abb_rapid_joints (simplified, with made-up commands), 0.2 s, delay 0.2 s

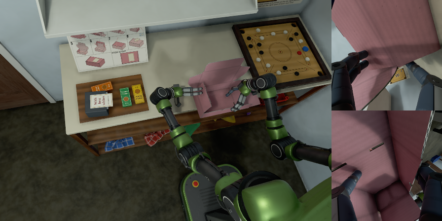R joints -6 15 102 14 -93 -146, 537 -75 804, -27 50 -82, -90 17 40, 106, tips 0 -64 145, 12 57 147, -12 61 146. L joints 13 27 65 60 -85 -126, 630 115 854, -10 -99 5, 57 -9 -82, 79, tips 0 49 145, 12 -47 146, -12 -47 146. Torso joints 505. Base. Camera 166 510 1900, 34 -17 -93, -24 -97 9
T_ROB_R: MoveAbsJ [-5.6,14.8,102.3,13.9,-92.7,-146.1], v10, fine, tool0;
T_ROB_R: g_MoveTo 105.9;
T_ROB_R: Set_thumb [0.0,-63.7,144.9];
T_ROB_R: Set_index [11.5,57.3,147.2];
T_ROB_R: Set_middle [-11.5,61.2,146.2];
T_ROB_L: MoveAbsJ [12.9,26.6,65.3,60.2,-85.4,-126.2], v10, fine, tool0;
T_ROB_L: g_MoveTo 78.5;
T_ROB_L: Set_thumb [0.0,49.1,145.3];
T_ROB_L: Set_index [11.5,-46.6,146.3];
T_ROB_L: Set_middle [-11.5,-46.5,146.3];
Set_torso [504.9];
Set_base [0.0,0.0,0.0];

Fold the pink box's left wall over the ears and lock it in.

T_ROB_R: MoveAbsJ [-5.4,15.5,99.1,14.9,-94.0,-145.3], v80, fine, tool0;
T_ROB_R: g_MoveTo 103.4;
T_ROB_R: Set_thumb [0.0,-62.4,145.9];
T_ROB_R: Set_index [11.5,57.0,147.3];
T_ROB_R: Set_middle [-11.5,57.8,147.0];
T_ROB_L: MoveAbsJ [9.8,18.5,85.9,45.0,-80.8,-119.6], v500, fine, tool0;
T_ROB_L: g_MoveTo 75.6;
T_ROB_L: Set_thumb [0.0,46.8,145.4];
T_ROB_L: Set_index [11.5,-46.4,146.9];
T_ROB_L: Set_middle [-11.5,-46.6,146.3];
Set_torso [504.0];
Set_base [-0.1,0.1,0.0];
